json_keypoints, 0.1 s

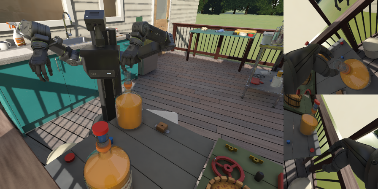R 556 -133 365, -2 4 -100, 99 10 -1, 46, tips 13 9 105, 20 66 106, 5 69 105, -8 34 56, -18 32 51. L 457 220 365, -3 -2 -100, -82 57 1, 38, tips 12 -12 105, 20 -62 106, 6 -63 106, -9 -35 49, -19 -35 44. Base. Camera 1178 267 637, -86 3 -51, 3 100 1
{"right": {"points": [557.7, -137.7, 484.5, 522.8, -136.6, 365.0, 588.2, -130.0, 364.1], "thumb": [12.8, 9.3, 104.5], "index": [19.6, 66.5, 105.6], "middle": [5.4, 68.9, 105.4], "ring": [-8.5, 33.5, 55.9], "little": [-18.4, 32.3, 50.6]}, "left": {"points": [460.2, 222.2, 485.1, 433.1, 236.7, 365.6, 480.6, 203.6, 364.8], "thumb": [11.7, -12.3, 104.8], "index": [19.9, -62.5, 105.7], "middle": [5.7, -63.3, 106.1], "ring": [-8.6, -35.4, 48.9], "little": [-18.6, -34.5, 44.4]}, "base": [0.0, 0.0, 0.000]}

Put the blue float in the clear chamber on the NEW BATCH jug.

{"right": {"points": [573.3, -101.1, 429.4, 547.4, -96.1, 310.3, 591.4, -87.4, 309.5], "thumb": [13.8, 32.3, 100.6], "index": [18.6, 56.5, 103.6], "middle": [5.4, 58.9, 103.4], "ring": [-8.5, 33.5, 53.9], "little": [-17.4, 33.3, 48.6]}, "left": {"points": [478.3, 258.3, 494.4, 444.2, 274.8, 375.0, 505.7, 237.2, 374.0], "thumb": [11.7, -6.2, 104.8], "index": [19.9, -71.5, 104.7], "middle": [5.8, -71.3, 105.1], "ring": [-8.6, -34.4, 52.9], "little": [-18.6, -34.5, 45.4]}}
